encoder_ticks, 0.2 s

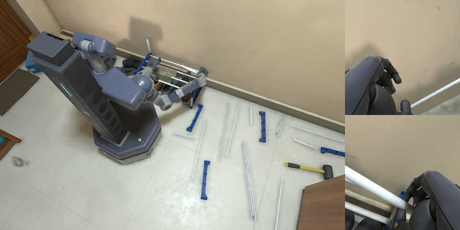R joints 19 29 15 67 40 -61 -39, 618 -333 288, 28 32 -90, 96 -2 29, 2, tips 18 34 106, 19 57 107, 6 45 63, -10 43 56, -22 42 51. L joints -12 12 -42 96 -59 -63 67, 508 -35 372, 64 1 -77, -77 -4 -64, 18, tips 17 -23 107, 17 -70 108, 6 -44 75, -10 -40 66, -22 -39 59. Torso joints 41. Base. Camera -406 -697 1586, 40 26 -88, 46 -89 -5
2264,2381,2223,2810,2504,1354,1601,2,18,34,106,19,57,107,6,45,63,-10,43,56,-22,42,51,1909,2184,1568,3136,1381,1328,2813,18,17,-23,107,17,-70,108,6,-44,75,-10,-40,66,-22,-39,59,41,0,0,2048

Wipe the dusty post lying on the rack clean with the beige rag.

2301,2468,2227,2709,2523,1269,1603,0,21,53,94,23,39,96,6,45,62,-10,43,56,-21,42,51,1920,2144,1555,3114,1254,1379,2894,19,17,-23,107,17,-70,108,6,-44,74,-11,-40,66,-21,-38,59,41,0,0,2048
